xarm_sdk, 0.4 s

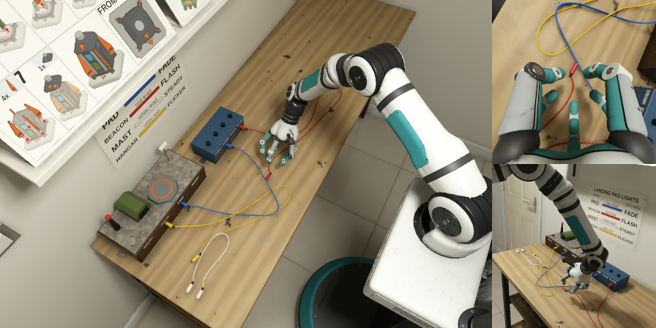R 589 -156 80, 4 55 -84, 93 -32 -17, 57, tips 0 -36 147, 35 -11 146, 22 30 147, -22 30 146, -35 -12 146. Base. Camera 265 502 1190, 31 -44 -84, -85 -52 -4
arm.set_servo_cartesian([589.3, -156.0, 79.9, -168.3, -31.5, 64.7])
arm.set_gripper_position(309)
arm.move_thumb(0.0, -35.9, 146.9)
arm.move_index(35.3, -11.3, 146.4)
arm.move_middle(21.7, 29.7, 146.5)
arm.move_ring(-21.9, 30.4, 146.3)
arm.move_little(-35.4, -11.6, 146.5)
base.move(0.0, 0.0, 0.0)

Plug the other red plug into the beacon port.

arm.set_servo_cartesian([591.1, -131.0, 57.6, -168.5, -31.9, 65.3])
arm.set_gripper_position(193)
arm.move_thumb(0.0, -23.8, 147.0)
arm.move_index(25.2, -8.7, 146.6)
arm.move_middle(15.6, 21.4, 146.7)
arm.move_ring(-16.1, 22.5, 146.4)
arm.move_little(-25.3, -8.0, 146.7)
base.move(-0.1, 0.0, 0.0)
